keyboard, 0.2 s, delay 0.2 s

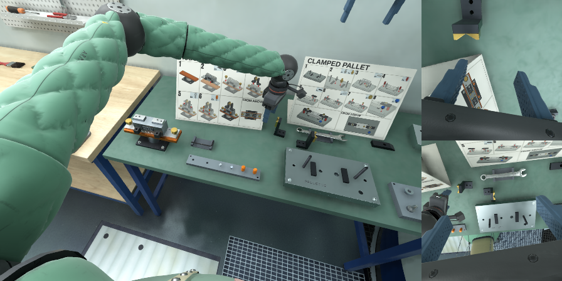R 460 218 656, 0 100 0, 99 0 -15, 110. L 241 561 610, -1 100 -1, -61 -1 -79, 62. Base. Head 8 49. Camera 1545, 0 77 64, 100 0 0

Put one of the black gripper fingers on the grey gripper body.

L> d14 f1 w2 q3
